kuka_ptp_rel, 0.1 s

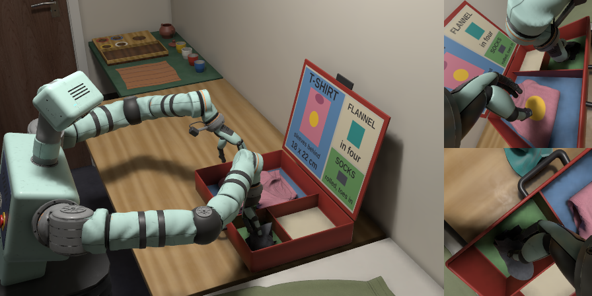R joints 95 38 -66 68 118 -131 1, 621 -192 828, 6 -82 -58, -5 57 -82, 8, tips 13 29 105, 18 49 106, 4 50 106. L joints 95 43 -49 87 95 -92 54, 638 35 941, 0 0 -100, -82 57 0, 35, tips 13 -16 105, 18 -63 105, 4 -63 105. Torso joints 124. Base. Camera 60 -1360 1882, 31 80 -51, 93 -38 -2

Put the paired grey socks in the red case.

R: PTP_REL {A1 0.09, A2 0.04, A3 -0.01, A4 -0.02, A5 0.13, A6 -0.08, A7 0.02}
R: GRIP(18.5)
R: SET_thumb({thumb_x 0.0, thumb_y -5.0, thumb_z 0.0})
R: SET_index({index_x 0.0, index_y 5.0, index_z 0.4})
R: SET_middle({middle_x 0.0, middle_y 4.7, middle_z 0.0})
